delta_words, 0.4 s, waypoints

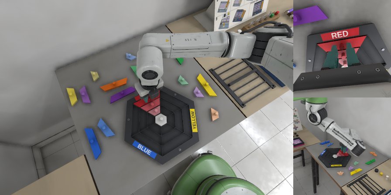R 9 562 253, 0 100 0, 87 0 50, 25. Base. Head -45 66. Camera 608, 0 91 41, 100 0 0

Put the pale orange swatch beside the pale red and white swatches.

R right 142 up 22 near 33 ccw 28 open 13 B500500500
